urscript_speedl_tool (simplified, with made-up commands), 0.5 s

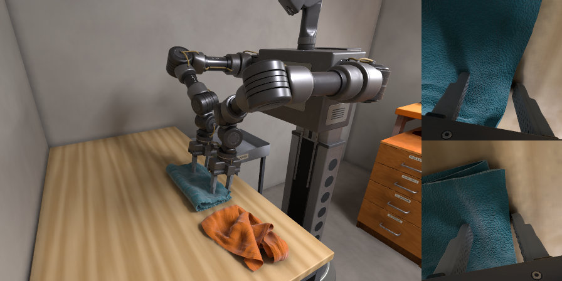R -45 501 872, -14 99 -8, 86 16 49, 50. L 35 500 725, -14 99 -8, 86 16 48, 55. Base. Camera 1320, 0 39 92, 100 0 0

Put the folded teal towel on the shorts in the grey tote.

right: speedl(in_tool([0.000, -0.011, 0.004, 0.11, -0.01, 0.00]), a=5)
right: rq_move(177)
left: speedl(in_tool([-0.001, -0.012, 0.003, 0.12, 0.00, 0.00]), a=5)
left: rq_move(177)
set_base([0.000, 0.000, 0.000])
